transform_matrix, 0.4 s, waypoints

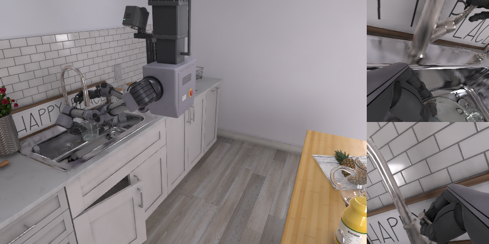R 769 -87 1063, 33 84 -42, 94 -25 24, 0, tips 14 39 124, 21 50 125, 5 56 126, -12 60 122, -28 49 109. L 666 -13 896, -38 -73 -58, -92 22 32, 0, tips 15 -33 124, 20 -46 124, 5 -49 123, -11 -49 122, -28 -48 109. Base. Camera -563 1204 1668, 35 -84 -41, -92 -38 0
right matrix: -0.098 0.939 0.329 0.769 0.476 -0.246 0.844 -0.087 0.874 0.240 -0.423 1.063; gripper: 0.000; thumb: 0.014 0.039 0.124; index: 0.021 0.050 0.125; middle: 0.005 0.056 0.126; ring: -0.012 0.060 0.122; little: -0.028 0.049 0.109
left matrix: 0.107 -0.920 -0.377 0.666 -0.652 0.222 -0.725 -0.013 0.751 0.324 -0.576 0.896; gripper: 0.000; thumb: 0.015 -0.033 0.124; index: 0.020 -0.046 0.124; middle: 0.005 -0.049 0.123; ring: -0.011 -0.049 0.122; little: -0.028 -0.048 0.109
base: 0.000 0.000 0.000

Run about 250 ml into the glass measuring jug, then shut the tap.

right matrix: -0.087 0.942 0.323 0.767 0.474 -0.246 0.845 -0.088 0.876 0.227 -0.426 1.061; thumb: 0.021 0.068 0.111; index: 0.020 0.035 0.118; middle: 0.005 0.046 0.121; ring: -0.011 0.051 0.118; little: -0.029 0.049 0.109
left matrix: 0.115 -0.916 -0.384 0.665 -0.652 0.222 -0.725 -0.012 0.749 0.334 -0.572 0.897; thumb: 0.022 -0.058 0.114; index: 0.019 -0.035 0.119; middle: 0.005 -0.036 0.114; ring: -0.010 -0.040 0.117; little: -0.029 -0.049 0.109
